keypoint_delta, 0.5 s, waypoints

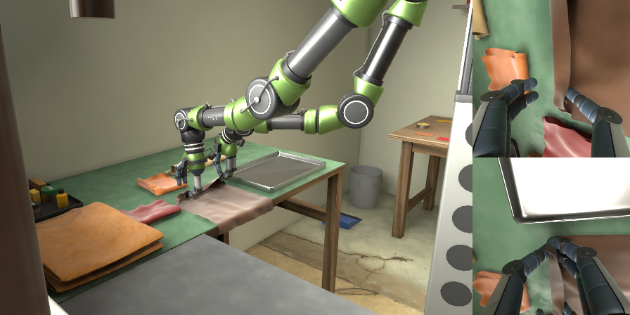R -53 500 1367, -10 99 10, 73 14 -67, 0, tips 0 -5 146, 12 3 147, -12 5 148. L -167 495 1254, -28 89 36, 55 46 -70, 42, tips 0 31 145, 12 -30 147, -12 -27 147. Base. Camera 534, 0 30 95, 100 1 0

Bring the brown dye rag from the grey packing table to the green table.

R500500500t500519489i500485493m500483492 L503499499490498510488485512t500501500i500499500m500496500 B500500500
